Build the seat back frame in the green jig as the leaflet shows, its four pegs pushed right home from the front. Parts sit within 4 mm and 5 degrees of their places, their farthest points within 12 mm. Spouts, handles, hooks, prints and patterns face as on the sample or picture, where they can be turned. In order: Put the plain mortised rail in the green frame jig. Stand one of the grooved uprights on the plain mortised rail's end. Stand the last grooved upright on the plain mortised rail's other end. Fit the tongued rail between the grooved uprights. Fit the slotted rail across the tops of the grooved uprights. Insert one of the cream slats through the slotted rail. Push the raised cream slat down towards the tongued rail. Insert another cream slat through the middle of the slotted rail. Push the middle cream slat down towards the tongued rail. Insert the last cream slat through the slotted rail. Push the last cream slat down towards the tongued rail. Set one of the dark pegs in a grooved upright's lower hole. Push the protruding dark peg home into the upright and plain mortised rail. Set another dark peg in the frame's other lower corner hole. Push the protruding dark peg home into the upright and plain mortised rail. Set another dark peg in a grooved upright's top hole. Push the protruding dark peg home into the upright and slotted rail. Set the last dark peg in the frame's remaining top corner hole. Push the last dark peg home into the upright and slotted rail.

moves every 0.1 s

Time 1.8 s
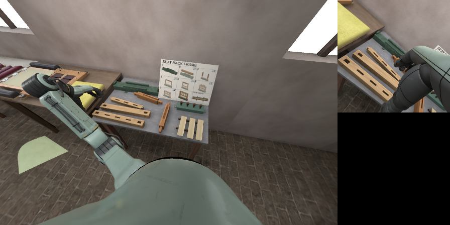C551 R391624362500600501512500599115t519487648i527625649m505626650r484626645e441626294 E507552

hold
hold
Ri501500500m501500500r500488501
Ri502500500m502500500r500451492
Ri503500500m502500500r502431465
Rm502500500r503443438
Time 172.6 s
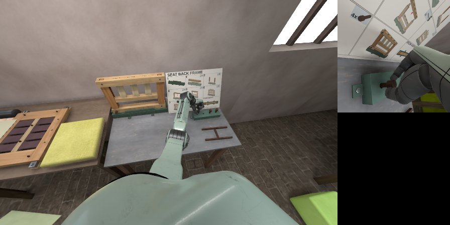C550 R570691412534591475559500581008t519538649i521577651m508553589r487549580e516634316 E460550

Rt500503499i500497499
Rt501509497i501490497m500499498r500500497
Rt501515495i502485495m500499496r500500496
R500499500t502516495i503484495
R500494500m500500496r500500497
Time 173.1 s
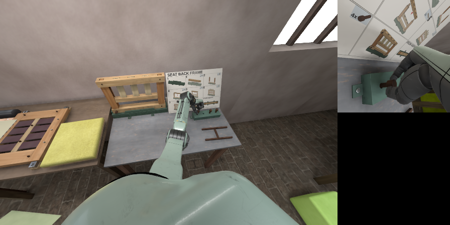C550 R570691412534591475559500581004t520540648i522574650m508552586r487549576e516634316 E460550

R500488500i502483495m500500496r500500497
R500484499m500500496r500500497
R500483499i502484495m500500496r500500497
R498484500501501501500m500500496r500501497
R496486500504502501500
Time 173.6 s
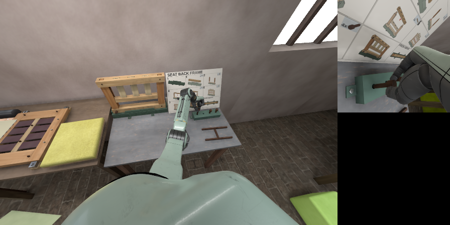C550 R569682412533591477560499580004t519540648i521574650m508552579r487549571e516635315 E460550

R489488499507503501500m500501497r500501497
R481491497510504502500
R474492496513505502500m500501498r499501498
R469494494515506502500
R468495493516507502500r500502499
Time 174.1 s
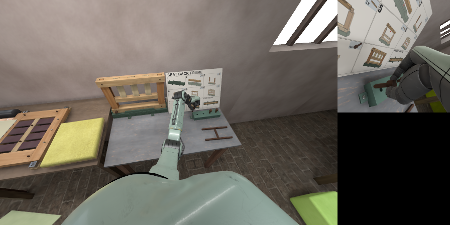C550 R556678411529596496567483572004t519540648i521574650m508554576r486551568e510644307 E460550

R468496492517506503500
R470497491517506503500
R470499490517505503500
R471499490518504504500
R472500489518504504500
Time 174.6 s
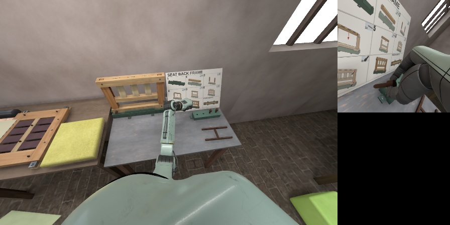C550 R540676407523594526575466557004t519540648i521574650m508554576r487552568e502656291 E460550

R473501489517504504500
R473502490517503505500
R474503491518503506500
R474504491518503506500
R474505491517502506500
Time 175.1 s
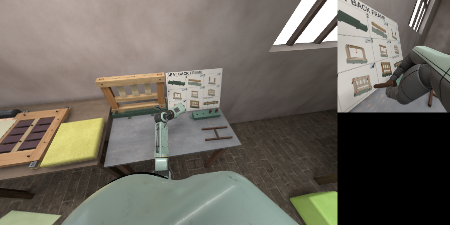C550 R525677403517582555582458539004t519540648i521574650m508554576r487552568e497664274 E460550

R474506491517501507500
R473508493517501508500
R473509494517501508500
R473511496516500508500
R473513499515500509500
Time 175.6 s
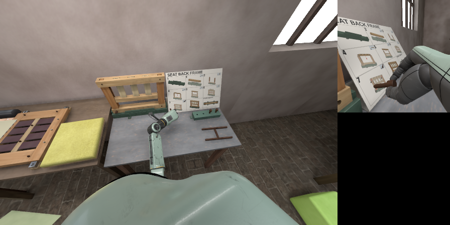C550 R510681400507563577589460525004t519540648i521574650m508554576r487552568e495667262 E460550

R474514502514500510500
R474516504512500510500
R474517507511500509500
R477516511509500508500
R482513513507499506500
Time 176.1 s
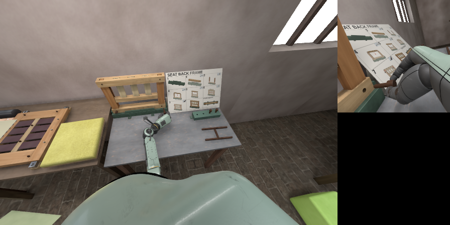C550 R496689405498546589594471517004t519540648i521574650m508554576r487552568e492667264 E460550

R486510513506499505500
R492506510504500504500
R496503508503501502500
hold
hold
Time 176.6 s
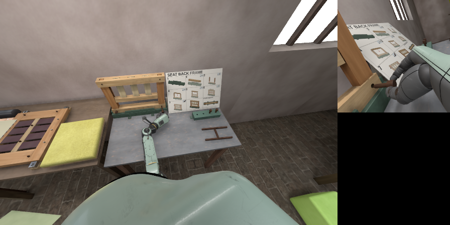C550 R492691409497540592595474515004t519540648i521574650m508554576r487552568e490665269 E460550

hold
R500500501500501500500
R499501503501503500500
R498501503502503500500
R498501502502502500500
R499500502
